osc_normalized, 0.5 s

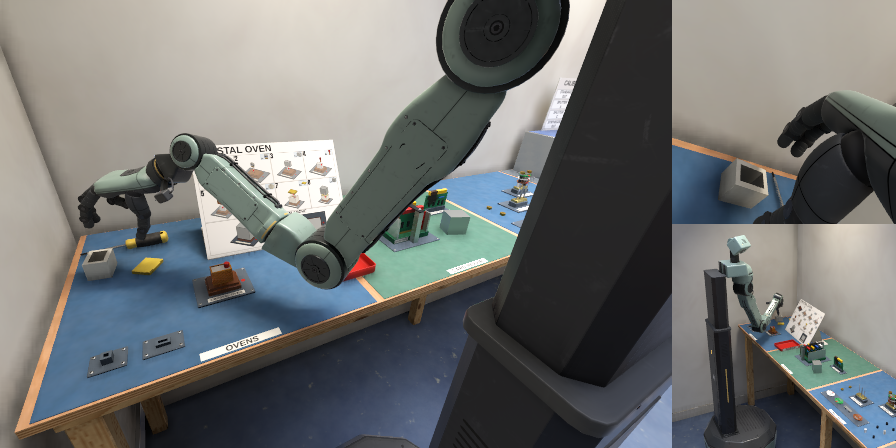R 565 479 131, 23 27 -93, 38 86 35, 81, tips 19 6 149, 31 106 150, 8 106 150, -13 48 79. Base. Camera -196 345 483, 77 -43 -46, -46 -89 6

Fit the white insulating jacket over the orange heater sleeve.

[0.224, 0.302, -0.132, -0.030, -0.043, 0.443, -0.41, 0.000, 0.000, 0.000, 0.000, 0.000, 0.000, 0.000, 0.000, 0.000, 0.000, 0.000, 0.000, 0.000, 0.000, 0.000]
